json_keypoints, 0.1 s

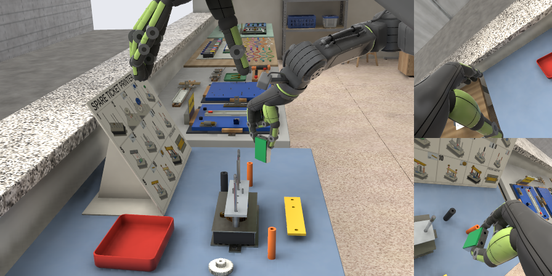R 439 -416 145, 1 -2 -100, 67 -74 2, 20, tips 15 21 125, 15 67 126, 7 45 63, -10 42 56, -22 42 51. L 551 66 410, 0 0 -100, -100 0 0, 96, tips 15 12 123, 21 -106 124, 4 -106 125, -13 -107 122, -28 -104 102. Base. Camera 503 619 513, 6 -94 -33, -100 -5 -3
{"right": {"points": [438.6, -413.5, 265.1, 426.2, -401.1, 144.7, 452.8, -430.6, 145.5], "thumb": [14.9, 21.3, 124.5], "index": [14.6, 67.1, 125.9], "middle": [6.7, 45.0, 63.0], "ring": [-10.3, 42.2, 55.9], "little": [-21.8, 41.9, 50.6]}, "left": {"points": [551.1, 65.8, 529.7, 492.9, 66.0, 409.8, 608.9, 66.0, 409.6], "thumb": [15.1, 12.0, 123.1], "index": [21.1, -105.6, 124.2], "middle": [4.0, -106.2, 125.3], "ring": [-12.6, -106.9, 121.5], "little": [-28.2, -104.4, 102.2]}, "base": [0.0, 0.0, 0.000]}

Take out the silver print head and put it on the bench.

{"right": {"points": [439.2, -413.2, 238.8, 431.9, -406.7, 118.5, 448.3, -424.8, 119.1], "thumb": [15.8, 35.3, 121.7], "index": [16.7, 53.3, 121.7], "middle": [6.7, 45.1, 63.1], "ring": [-10.5, 42.4, 55.7], "little": [-21.4, 41.9, 50.5]}, "left": {"points": [551.2, 66.2, 529.7, 492.8, 66.3, 409.9, 608.8, 66.3, 409.6]}, "base": [-0.1, 0.0, 0.000]}
